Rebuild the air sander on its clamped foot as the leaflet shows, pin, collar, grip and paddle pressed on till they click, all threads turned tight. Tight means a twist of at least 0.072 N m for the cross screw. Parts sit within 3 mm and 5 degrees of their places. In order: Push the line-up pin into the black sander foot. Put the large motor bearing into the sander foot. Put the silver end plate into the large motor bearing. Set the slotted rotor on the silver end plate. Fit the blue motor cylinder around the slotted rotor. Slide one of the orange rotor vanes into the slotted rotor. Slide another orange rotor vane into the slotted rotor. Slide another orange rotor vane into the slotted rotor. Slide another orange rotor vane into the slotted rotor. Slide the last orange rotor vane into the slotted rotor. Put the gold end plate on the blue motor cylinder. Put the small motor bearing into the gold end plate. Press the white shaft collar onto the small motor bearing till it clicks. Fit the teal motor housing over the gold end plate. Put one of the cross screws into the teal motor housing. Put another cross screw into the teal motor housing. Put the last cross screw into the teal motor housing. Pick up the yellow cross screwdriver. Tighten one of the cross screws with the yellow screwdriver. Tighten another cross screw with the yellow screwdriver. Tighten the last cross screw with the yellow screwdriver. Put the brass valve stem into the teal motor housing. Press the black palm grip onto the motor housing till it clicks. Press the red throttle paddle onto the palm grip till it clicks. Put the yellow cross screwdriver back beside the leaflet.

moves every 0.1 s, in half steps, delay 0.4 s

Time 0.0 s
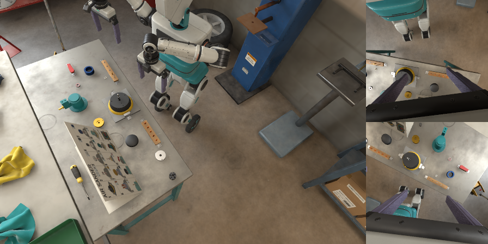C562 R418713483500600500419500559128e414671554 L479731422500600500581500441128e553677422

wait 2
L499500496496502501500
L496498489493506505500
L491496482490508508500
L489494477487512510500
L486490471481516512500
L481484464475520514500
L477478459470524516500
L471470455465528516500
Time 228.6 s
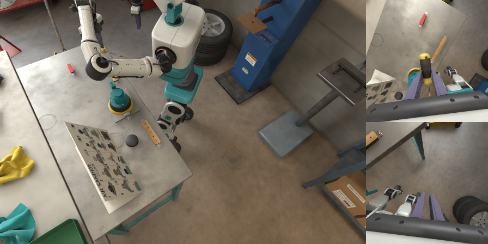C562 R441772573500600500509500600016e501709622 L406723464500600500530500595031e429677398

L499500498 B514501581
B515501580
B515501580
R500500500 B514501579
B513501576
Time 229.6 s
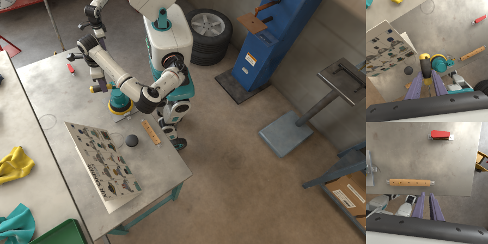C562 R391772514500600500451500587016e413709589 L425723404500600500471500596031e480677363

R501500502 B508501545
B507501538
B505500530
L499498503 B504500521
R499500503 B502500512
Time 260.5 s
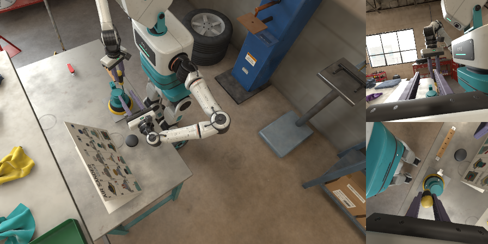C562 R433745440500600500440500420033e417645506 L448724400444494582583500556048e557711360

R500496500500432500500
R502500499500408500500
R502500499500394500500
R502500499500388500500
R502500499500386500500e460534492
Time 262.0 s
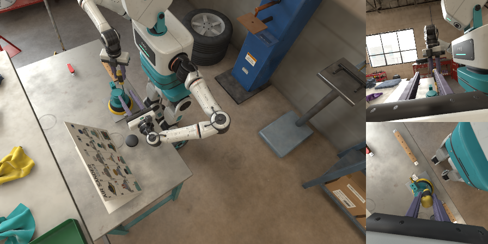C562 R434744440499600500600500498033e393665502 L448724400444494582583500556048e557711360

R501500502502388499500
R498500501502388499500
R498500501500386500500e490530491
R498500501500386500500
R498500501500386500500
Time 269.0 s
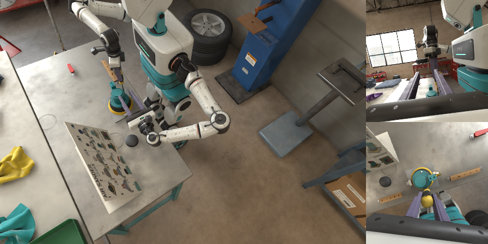C562 R433744440500600500475500597033e385682498 L448724400444494582583500556048e557711360

R499500498500452500500
hold
hold
hold
R500504500
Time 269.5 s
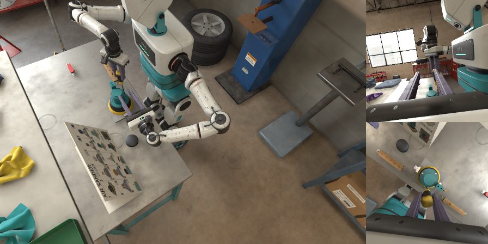C562 R433744440500600500409500541033e384690495 L448724400444494582583500556048e557711360

R500506500500506500500
R501506502500534500500
R501504502503566501500e504478505
R501504502503592501500
R501502502502608499500
R501502502500612500500
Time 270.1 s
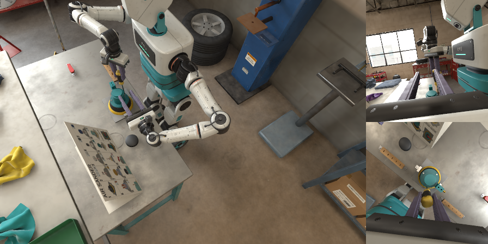C562 R433745440500600500408500540033e383691495 L448724400444494582583500556048e557711360

R503502501500614500500e512466508
R502502499503614501500
R502502499502614499500
R500502500500614500500e514466507
R500502500500612500500
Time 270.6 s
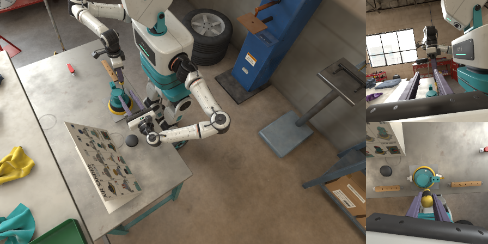C562 R433745440500600499471501596033e385684497 L448724400444494582583500556048e557711360

R500502500500612500500
R500502500502614499500e520462507
R499504498502614499500
R502504499501614502500
R500504500501614502500
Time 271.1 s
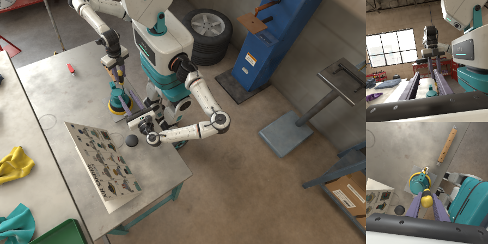C562 R434745440500600500572500570033e388675500 L448724400444494582583500556048e557711360

R500504500500614500500e529462508
R497504499502612499500
R498504501502612499500
R498504501500614500500e540458508
R501504502501614502500
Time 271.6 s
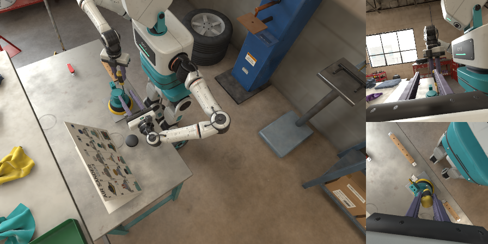C562 R434745440500600500595500469033e394665502 L448724400444494582583500556048e557711359

R500504500501614502500
R498504501501610502500
R498504501500598500500
R499504503500580500500
R500504500501546502500
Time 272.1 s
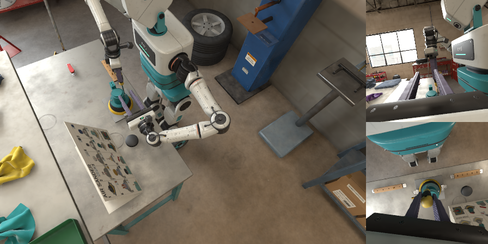C562 R433745440500600500516500401033e403654505 L448724400444494582583500556048e557711360

hold
hold
hold
R501498502
R501496502500492500500
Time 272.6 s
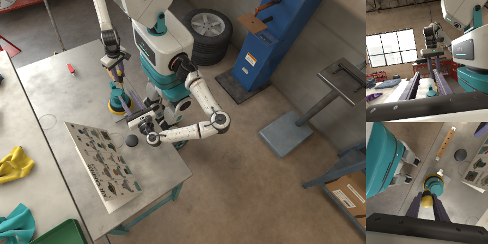C562 R433745440500600500440500420033e413647506 L448724400444494582583500556048e557711360

R500496500500464500500
R500496500500432500500
R499498498500408500500
R501500497500392500500
R502500499500388500500
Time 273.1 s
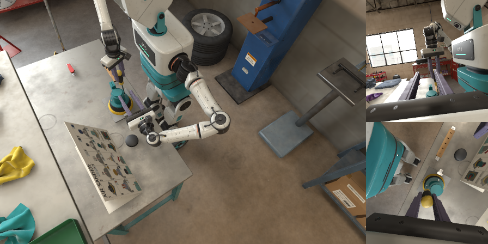C562 R433744440500600500444500417033e413647506 L448724400444494582583500556048e557711360

R502500499500388500500e465534493
R502500499500386500500
R502500499500386500500
R503500501500388500500
R503500501500388500500
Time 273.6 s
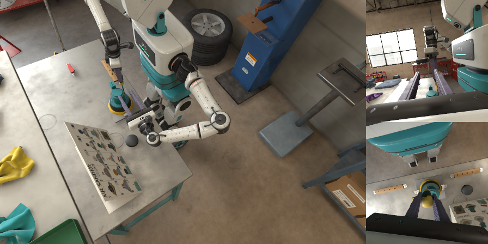C562 R433744440500600500535500406033e402656504 L448724400444494582583500556048e557711360

R501500502500386500500e477534492
R501500502502386499500
R501500502502386499500
R501500502500388500500
R501500502500388500500e484532493
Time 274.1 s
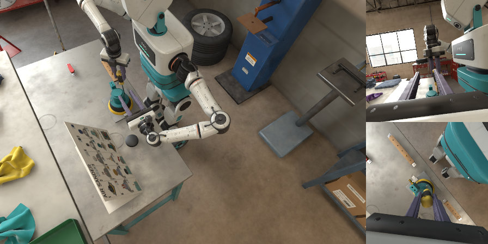C562 R434744440499600500599501487033e393666502 L448724400444494582583500556048e557711360

R499500503502386499500
R498500501502386499500
R498500501500386500500e488530492
R500500500500386500500
R500500500500386500500
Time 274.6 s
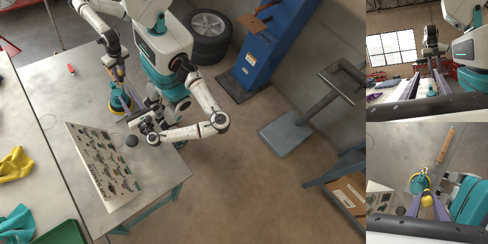C562 R434744440499600500558500582033e388676499 L448724400444494582583500556048e557711360

R498500501502388499500
R498500501500390500500e496524491
R500500500500400500500
R500500500501418502500
R499500498500454500500
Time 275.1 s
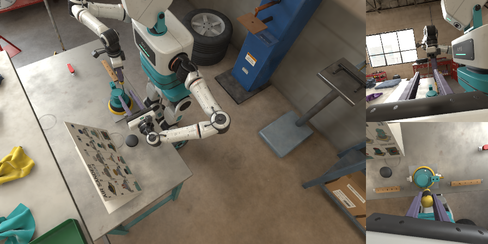C562 R433744440500600500454500589033e384685497 L448724400444494582583500556048e557711360

R500500500500486500500
hold
hold
R500504500
R500506500500506500500
